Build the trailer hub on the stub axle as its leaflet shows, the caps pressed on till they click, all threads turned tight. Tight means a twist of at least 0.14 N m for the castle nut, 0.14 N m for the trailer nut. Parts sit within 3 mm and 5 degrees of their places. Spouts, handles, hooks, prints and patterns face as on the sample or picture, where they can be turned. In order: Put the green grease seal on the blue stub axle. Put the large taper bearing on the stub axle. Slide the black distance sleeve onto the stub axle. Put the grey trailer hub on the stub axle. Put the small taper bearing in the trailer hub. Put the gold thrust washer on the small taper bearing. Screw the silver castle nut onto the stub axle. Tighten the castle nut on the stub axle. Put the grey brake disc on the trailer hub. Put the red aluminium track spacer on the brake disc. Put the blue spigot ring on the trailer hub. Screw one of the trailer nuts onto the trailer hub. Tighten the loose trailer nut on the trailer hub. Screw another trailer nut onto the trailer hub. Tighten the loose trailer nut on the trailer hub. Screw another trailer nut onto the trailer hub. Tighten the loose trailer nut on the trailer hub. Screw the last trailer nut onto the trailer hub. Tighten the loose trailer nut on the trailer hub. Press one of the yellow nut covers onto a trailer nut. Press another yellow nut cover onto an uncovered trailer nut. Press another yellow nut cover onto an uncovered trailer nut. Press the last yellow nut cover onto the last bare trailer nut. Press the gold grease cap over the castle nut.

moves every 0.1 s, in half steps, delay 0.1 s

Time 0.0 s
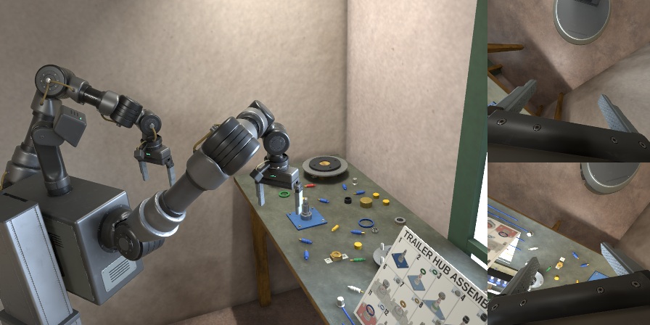C525 R515673531500600500415500553110e488596474 L416673588500600500415500552110e351581591

hold
R500496500 L500496500
R500484500e500484500 L500484500e500484500
R498468499e500468500 L498468499e500468500
R498454499e500456500 L498454499e498456499
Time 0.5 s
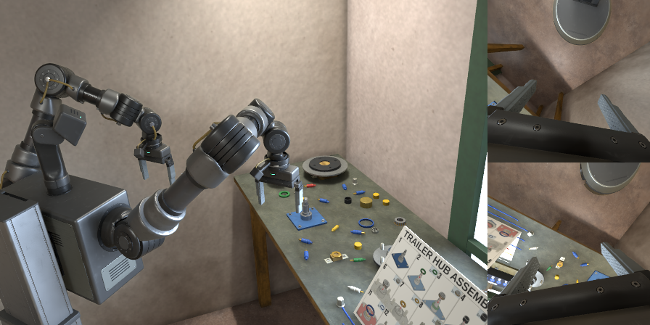C525 R515670531500600500415500553110e488595474 L417671588500600500415500552110e351580591

R498446499e495452502 L498446499e497454497
R500448500e496452500 L500450500e497454497
R500452500e497454501 L500454500e498456499
R500458500e500458500 L499458502e500458500
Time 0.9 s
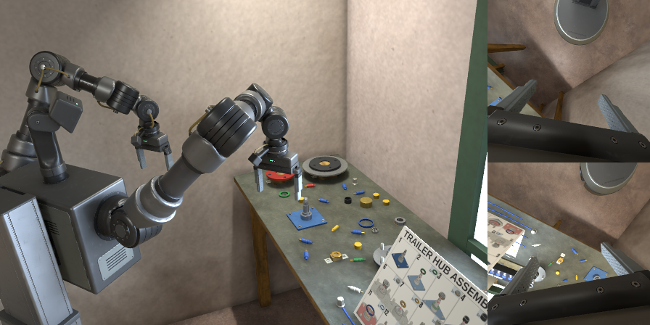C525 R515660531500600500415500553110e487585474 L416661588500600500415500552110e350571591

R500460500e502460501 L500458500e500458500
R500458500e502460501 L500458500e500458500
R500458500e502458501 L500460500e502458501
R499458502e500456500 L500458500e501458503
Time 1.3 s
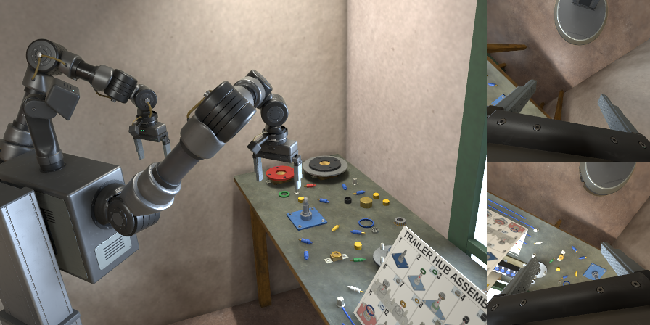C525 R515651531500600500415500553110e488577474 L416652588500600500415500552110e350562591

R499462502e503458499 L500462500e501458503
R500470500e507464498 L500470500e505462504
hold
hold
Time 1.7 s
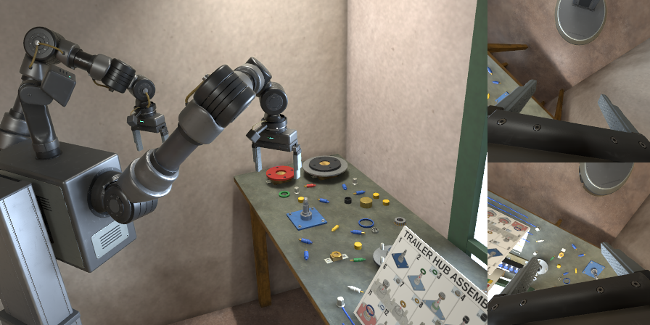C525 R515644531500600500415500553110e488568474 L416645588500600500415500552110e351553591

hold
hold
hold
hold
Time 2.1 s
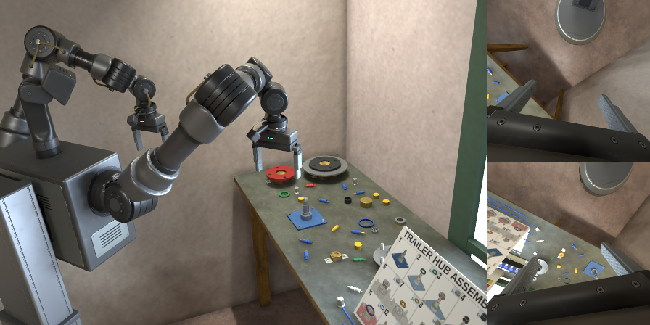C525 R515644531500600500415500553110e489568474 L417645588500600500415500552110e351553591

R498498499
R500498496 L500498500
R502498490502500501500
R504500484504500501500
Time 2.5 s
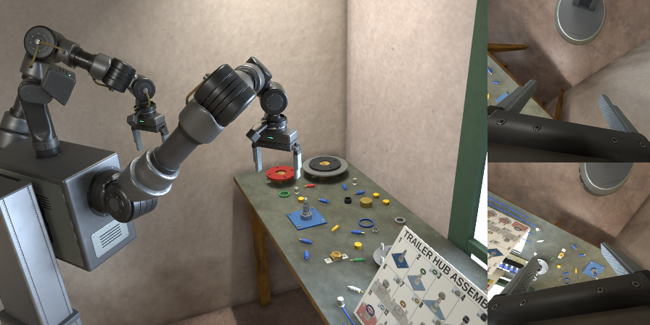C525 R515644530500600500415500553110e488568474 L417645588500600500415500552110e351553591

R506500479504502501500
R508500473506502502500e497506469
R507502469506500502500e496508460
R507504464508500503500e496514454
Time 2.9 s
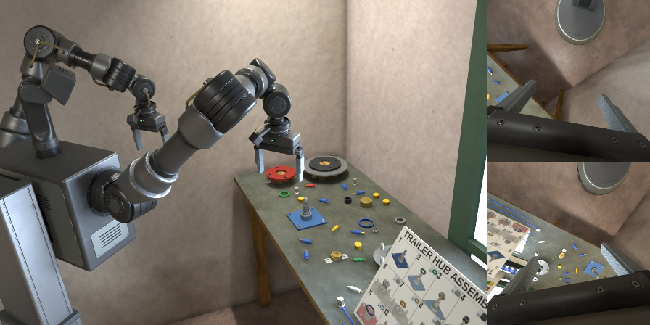C525 R516644526499600504415497553110e488569468 L417645588500600500415500552110e351553591

R506508462509500503500e497522450
R504510461509498503500e498526448
R502514460511498504500e498532446
R499520461511498506500e499536444
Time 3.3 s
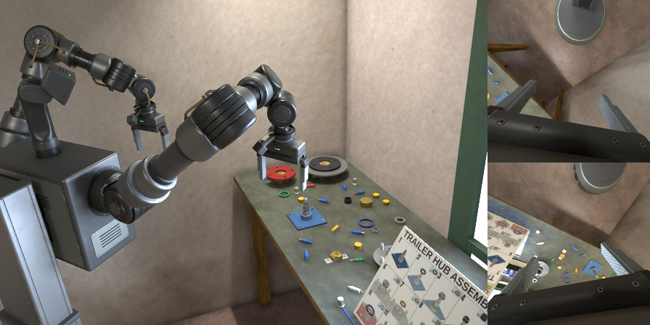C525 R517646518496599510415491552110e488574458 L417645588500600500415500552110e351553591

R499526463512496507500e501542445
R495528466514492507500
R491534471516490508500
R487538478516488508500
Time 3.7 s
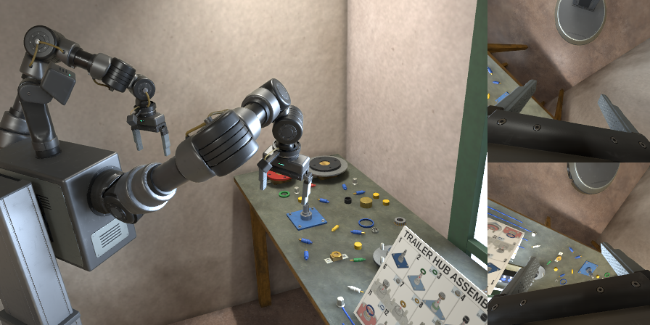C525 R517651511490597520414482547110e488582446 L417645588500600500415500552110e351552591

R483542487516486510500
R480544497517484511500
R476546506520480509500e515576469
R473546516521478508500e519582477
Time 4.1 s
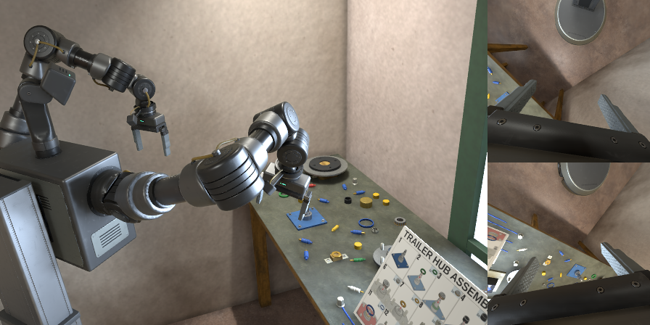C525 R513660508481593531411470535110e489596437 L417645588500600500415500553110e351553591

R468546524519474507500e523580489
R464544534519470505500e525576501
R463538544519468505500e529574508
R460532551520466503500e531570520
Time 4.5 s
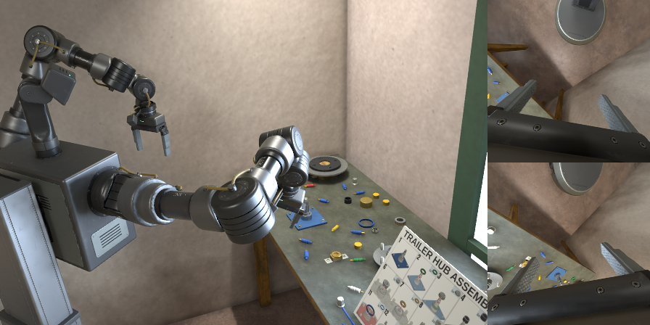C525 R507670514470587539408463512110e494612434 L417645588500600500415500553110e351552591

R458526555519462501500e535564528
R455520560520460499500e535554538
R455514560518458496500e536544547
R455508560517458494500e536534554
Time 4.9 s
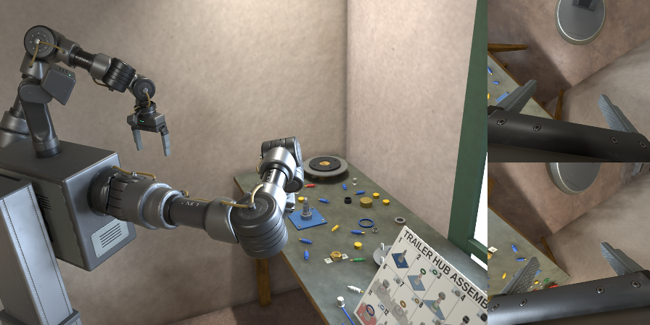C525 R498675526459581541409463481110e501625439 L417645588500600500415500552110e351552591

R455504560516456491500
R455500558515456488500
R458498555514456486500e532502565 Le500500500
R461498548512456485500e526486563
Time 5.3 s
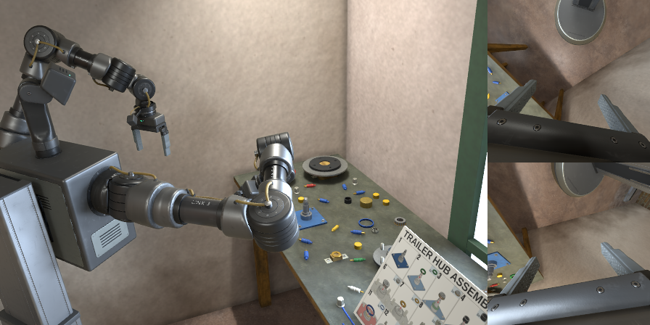C525 R489676538452580536418473450110e508632452 L417645588500600500415500552110e351552591

R464496546509454482500e527472572
R470496540506458479500e522470574
R478496532504462478500e514460565
R484496526502464477500e510450561
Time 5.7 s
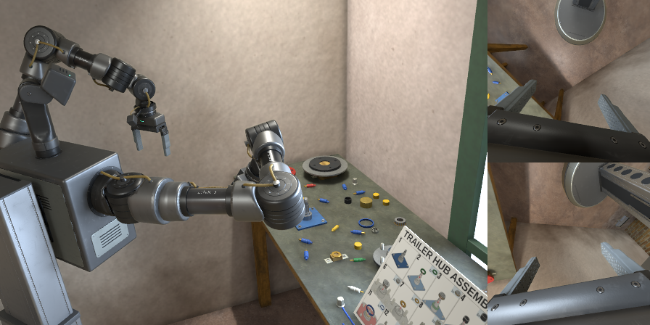C525 R482675546453585526434486426110e513628466 L417645588500600500415500552110e351553591

R491496520498466476500e508448558
R497494514498468476500e501446556
R503492510496472475500e497440544
R508488503496476475500e489434534
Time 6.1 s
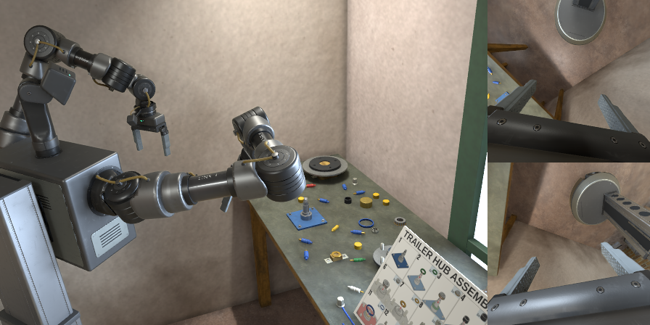C525 R481675550463592515452495412110e515617478 L417645588500600500415500552110e351552591

R513486500496478475500e487438529
R516484497496480475500e486442527
R519484494496482477500e484444522
R520484492495486479500e481444517
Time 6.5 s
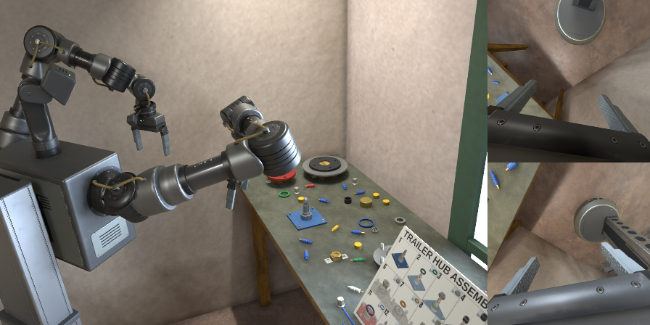C525 R484672550478597508466500406110e512604484 L417645588500600500415500552110e351553591

R522484491495488479500e480448514
R520484492494490481500e481454510
R518484492495490485500e482462508
R516486491496492488500e483466505
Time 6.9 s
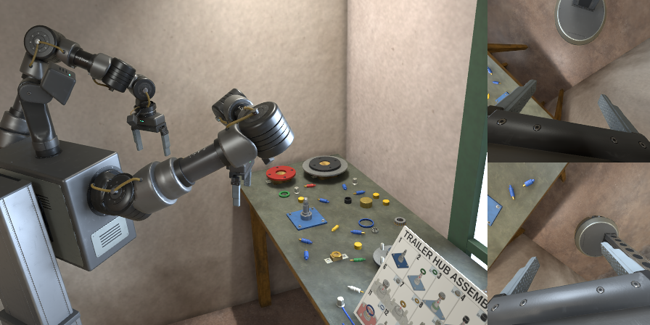C525 R488669549492600503474501403110e508594487 L416645588500600500415500553110e351552591

R514488490498494489500e487474501
R512490491497496490500e489478502
R508492495498498493500e490484503
R505494498e493488502
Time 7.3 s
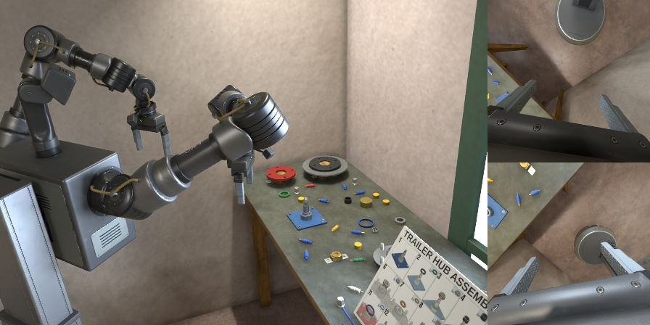C525 R491666547499600500478500402110e506588487 L417645588500600500415500552110e351552591

Re496494500
hold
hold
hold
B501500498
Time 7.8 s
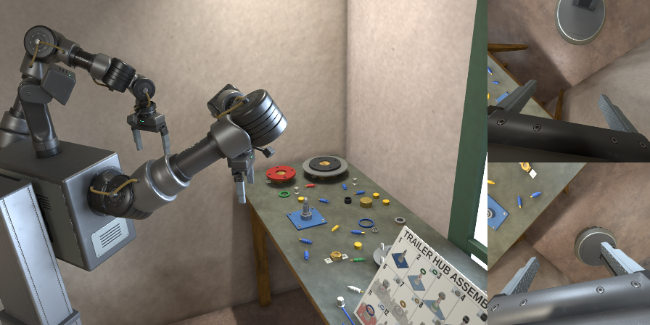C525 R491666547500600500478500402110e505586487 L417645588500600500415500553110e351553591

B507500490
B516500477
R504502501 B525499463
R508504503 B533498450
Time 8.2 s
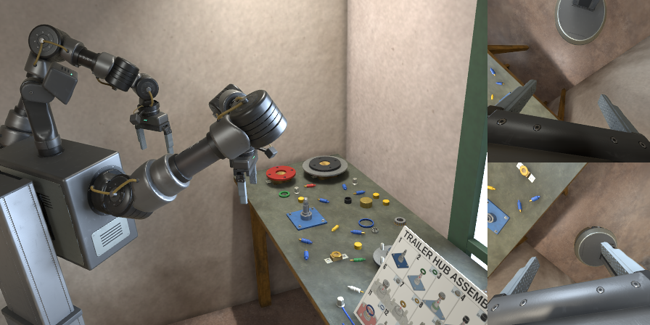C525 R494665544500600501474501403110e505586485 L421644589500600500417500556110e355552594

B540498441
R504502499 B546497435
L500500498 B550497428
B551497425
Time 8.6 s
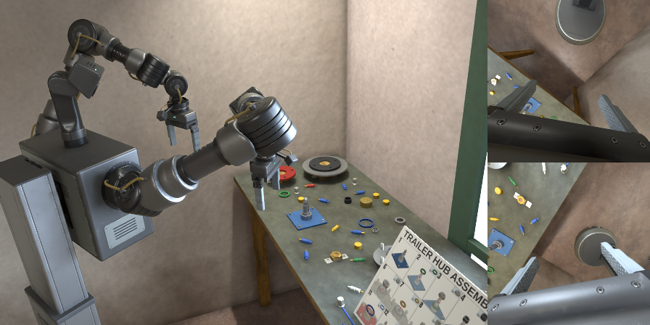C525 R509666532500600500457500410110e509587474 L446645590500600500429500571110e379553607

R500500498 L502500498 B551496425
B550496425
B546497434
B541498443
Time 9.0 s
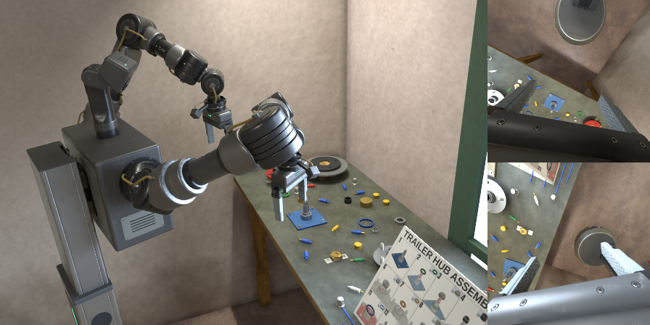C525 R524666515500600500438500422110e509587457 L475645586500600500447500584110e414553616

B534498451
B526499461
R496496501 B518499474
L494498499 B509499488
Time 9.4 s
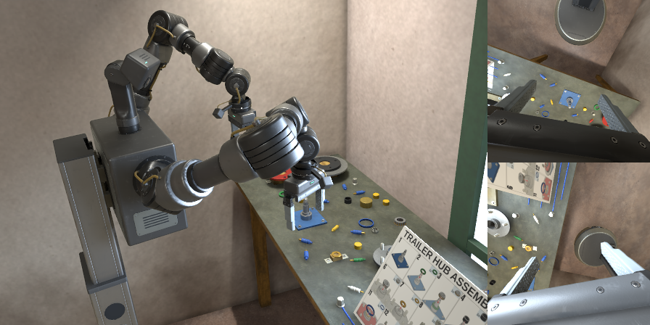C525 R531666504500600501428500431110e509587447 L492645580500600500458500591110e438553619

R497498503 L495498503 B507499501
R495498503 B516500514
L499500504 B531500526
R510504508 B544501536
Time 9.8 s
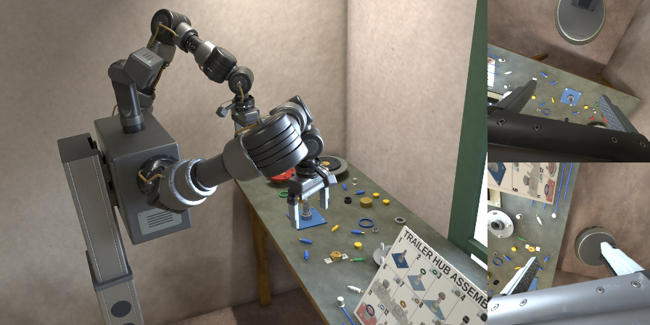C525 R535665507501600501429501430110e513586449 L495644583501600501457500590110e443552621

B554502544
R512504508 L510504508 B560502550
R501500506498498500500 B561502549
B558502548
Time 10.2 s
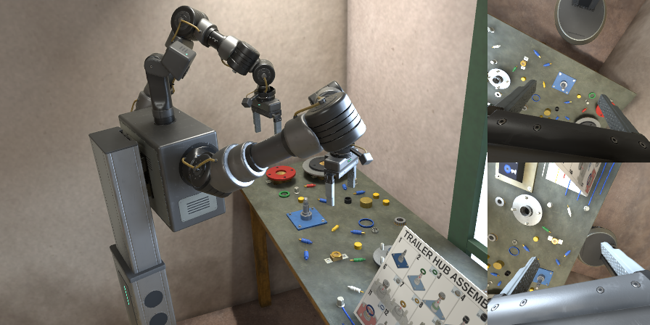C525 R563666536500600500438500422110e543586473 L513645606500600500446500584110e453552635

B552502545
B544502537
B532501527
B517501514
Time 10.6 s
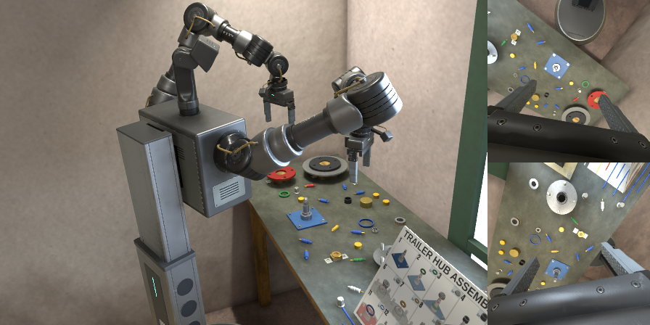C525 R581666565500600500448500414110e572586502 L524645629500600500437500577110e462552651

R492496492 L494498492
R488494488502502498500
L492496492
hold
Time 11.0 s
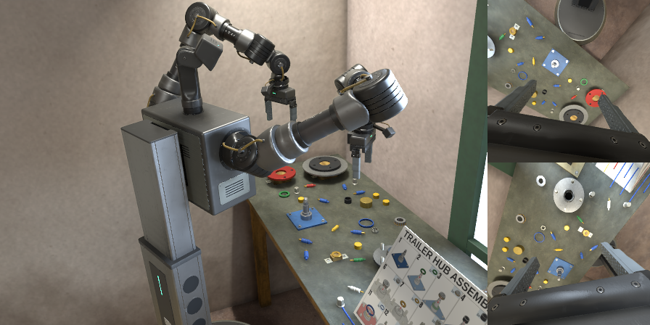C525 R582665568500600500449500414110e577586508 L524645631500600500435500576110e464553655

hold
hold
hold
hold
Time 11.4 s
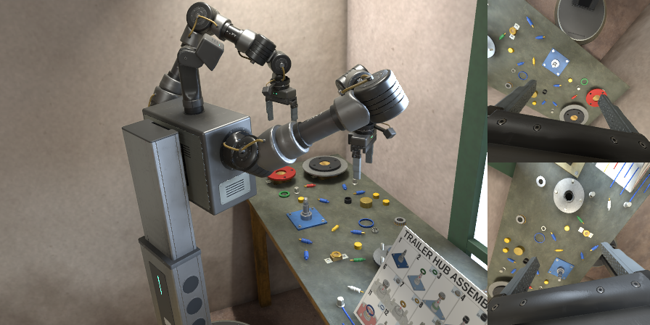C525 R583666569500600500449500414110e577586508 L525645632500600500436500576110e464553655

R510516508500500500460 L496484502500492500460
R527540525500500500460 L500476512500484500460
R545564542500500500460 L503502528500476500460
R556580550500500500464 L503540542500470500461
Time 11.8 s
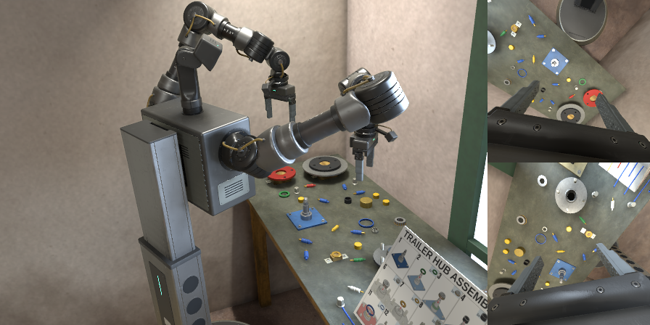C525 R586671571500600500449500414087e579588510 L524642632500600500430500572093e463552655

R562592556 L500578548500458500500
R564594558500498500500 L500600552500448500500
R564594558e536560573 L498610552500440500500
R564594558e534574569 L498612552500436498500
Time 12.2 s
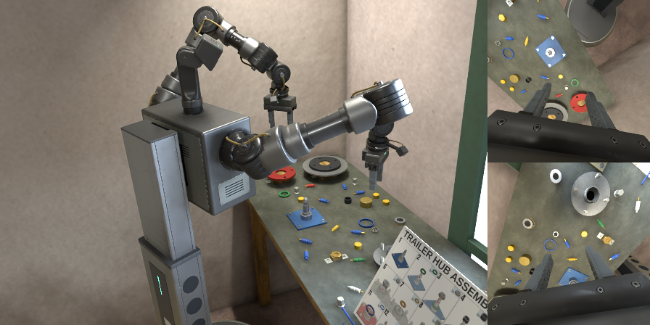C525 R599689582499600500450499414058e587596524 L525659642500600500411500546061e468558664

R564592558e530580569 L498612552500434498500
R564594556e522576573 L498612552500432500500
R564594556502498498500e515580575 L498612554500432500500
R564594558e507580580 L498612554500432500500e536596569
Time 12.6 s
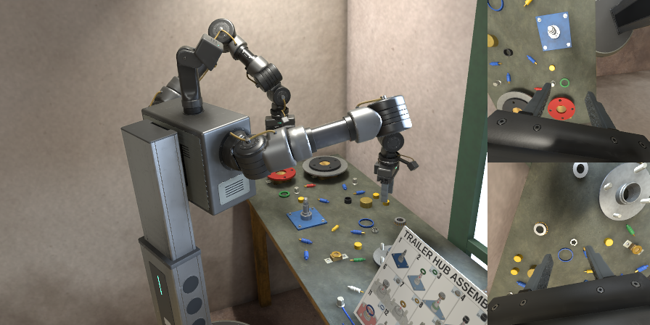C525 R612709594499600500450499414058e593612540 L524682653500600500400500500061e478571676

R562590556 L498610554500432498500e529606575
R558586554 L498610552500434498500e524614573
R546570546 L496612554500436500500e518612561
R533548533e488558556 L498610552500438500500e508620560
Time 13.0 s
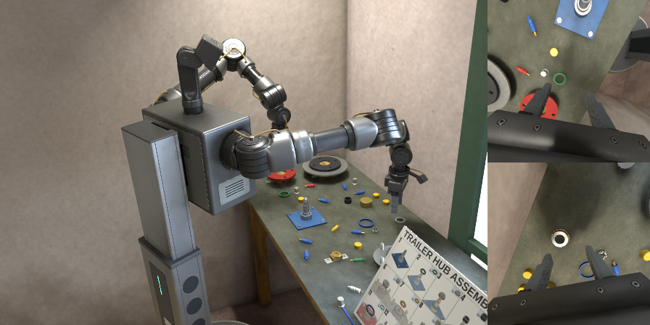C525 R624727605499600500450499413058e593627558 L524705664500600500412500453061e484593690

R517524517e493538528 L498608548502442500500e504618548
L499602540502450500500e503604534
L499584528500464498500e501582520
L500560514500476498500e495566518
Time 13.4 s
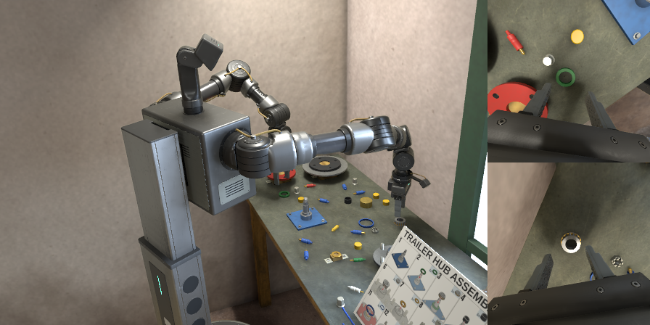C525 R627732608500600500450500413058e591635565 L524728674499600500436500423061e485616700

R500498500 L500530506e494540514
L500510502
hold
hold
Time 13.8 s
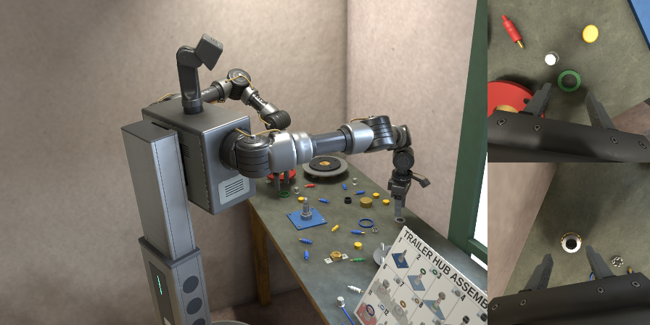C525 R628732608500600500450500413058e591635565 L524734675500600500442500419061e485625703

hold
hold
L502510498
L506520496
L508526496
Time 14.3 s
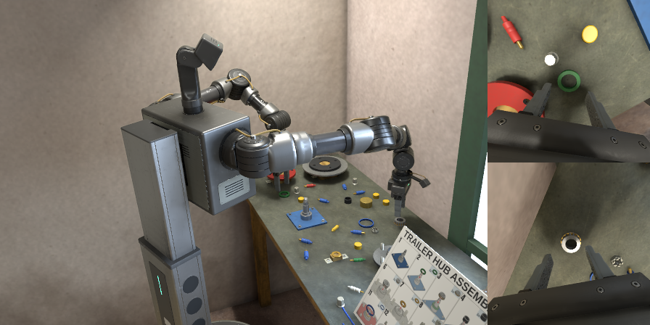C525 R627732608500600500450500413058e591635565 L524734675500600500442500419061e485626703

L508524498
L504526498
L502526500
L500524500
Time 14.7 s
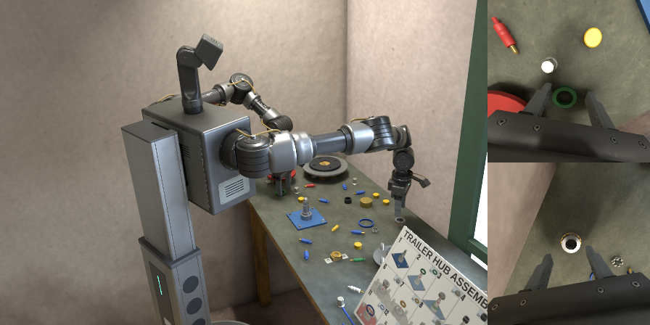C525 R628732608500600500450500413058e591635565 L526739674500600500442500419061e487630701

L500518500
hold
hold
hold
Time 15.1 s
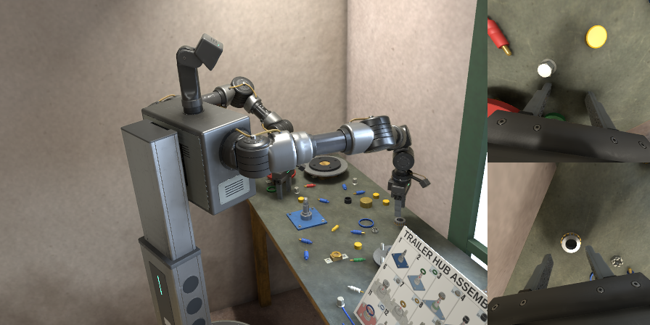C525 R628732608500600500450500413058e591635565 L526743674500600500442500419061e487633701

L500476500
L500448500500496500500
L500414500500482500500
L498392500500466500500
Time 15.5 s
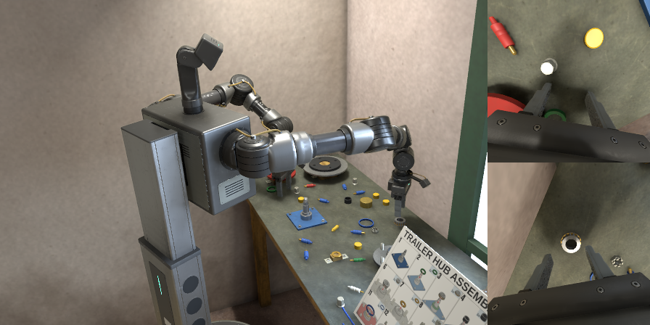C525 R628732608500600500450500413058e591635565 L526738674500600500442500418061e486630702

L498378502500448500500e476416509
L496378502500438502500
L488390510500436502500
L477408521500440500500
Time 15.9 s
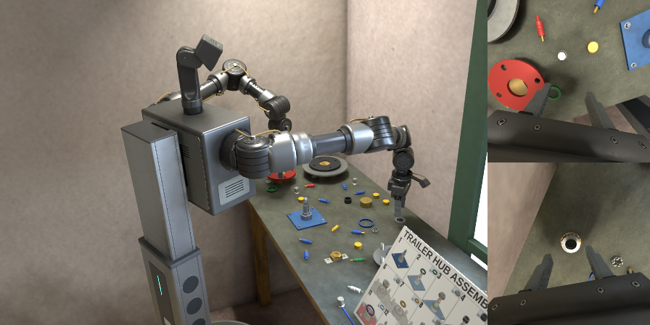C525 R627732608500600500450500413058e591635565 L525715674500600500472500404061e481614704

L463444535500446500500
L452478544498450500500
L448516548498450502500
L454546544500448502500
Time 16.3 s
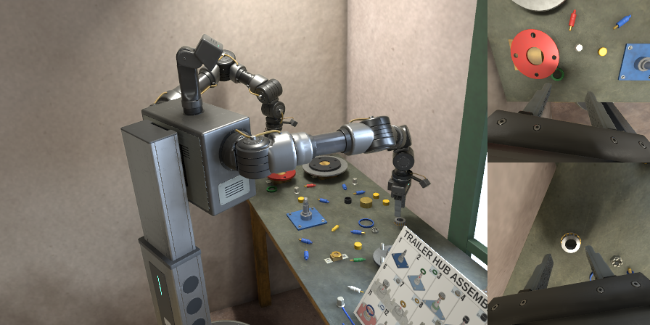C525 R627732608500600500450500413058e591635565 L519702680501600500512500401061e471606710

L467580531500442502500e485560528
L479604519500434500500e497576520
R498498508 L502498506500500498500 B500500500
hold
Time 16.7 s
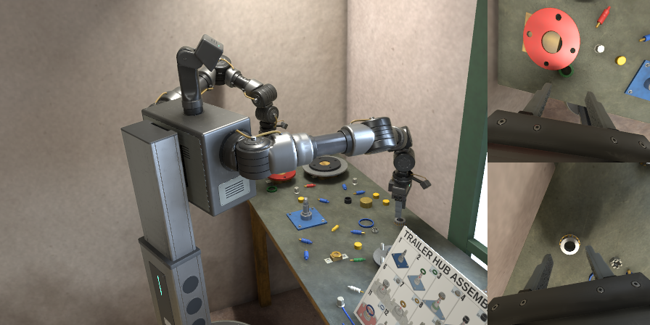C525 R628732607500600501450500413058e591635565 L513708686500600500536500407061e467612715

hold
hold
hold
L502510490498492500500
L505520474498482500500
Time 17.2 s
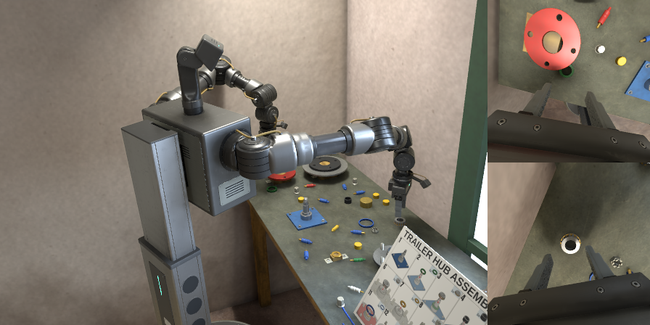C525 R628732607500600501450501413058e591635565 L513708685500600501536501407061e467612715

L507534462498474500500
L509542460500468500500
L507550468500466500500
L503554480500466500500
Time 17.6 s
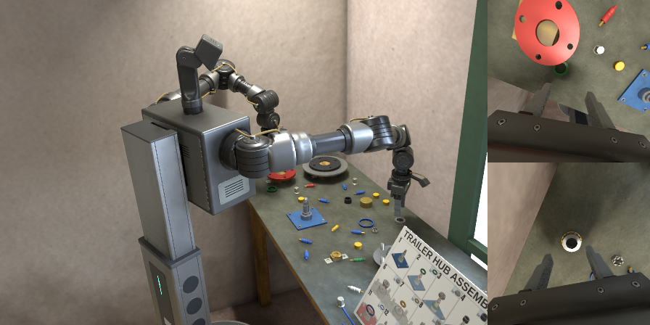C525 R627732608500600500450500413058e591635565 L514715679500600499552500415061e472618713

L496554490500470500500
L496546494500478500500
L498526496500488500500
hold
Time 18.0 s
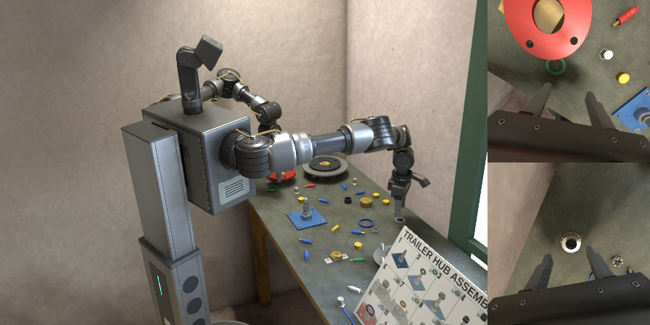C525 R627732608500600500450500413058e591635565 L514725676500600499569500427061e475627712

hold
hold
hold
hold
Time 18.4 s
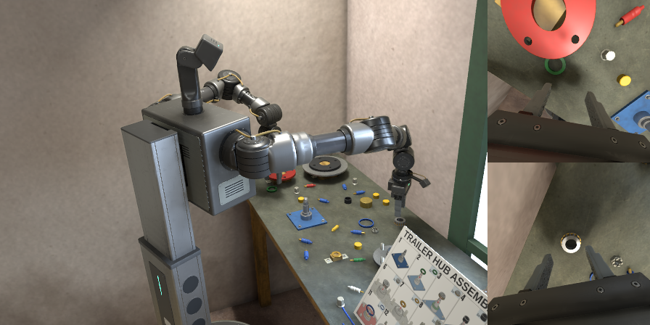C525 R628732608500600500450500413058e591635565 L515726676500600499570500429061e475628712

hold
R500500496 L502500498 B500500502
R502500494 L506500498500502500500 B499500505
R504498492500502500500 L508500498 B498500508
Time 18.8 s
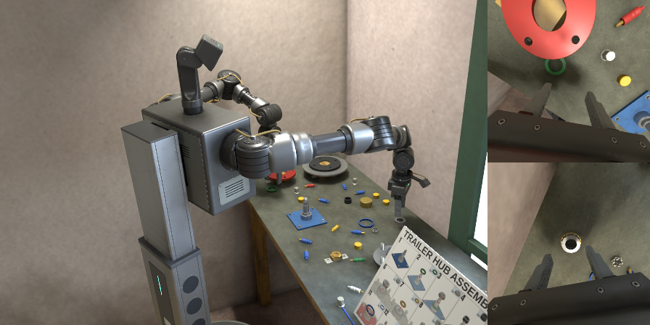C525 R627732608500600500451500413058e591635565 L515726676500600500570500429061e475628712

R506498490 L512500498500502500500 B497500512
R509498486500504500500 L514498499500502500500 B496500516
R509500480500504500500 L518498497500504500500 B496500518
R512500473500506500500 L524500494500506498500 B496500520
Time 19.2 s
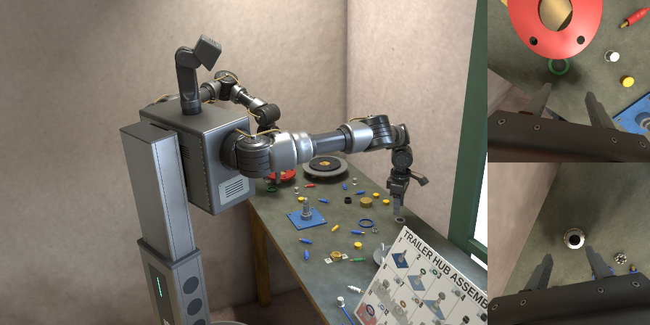C525 R627732611500600500452500412058e591635568 L513726677499600499571500430061e472628711

R515500467500506500500 L529500490500506498500 B495500521
R518500461500508500500 L533500489500508500500 B494500522
R517500456500508500500 L536498488500508500500 B494500523
R518498454500508500500 L538498489500508500500e532494474 B495500524
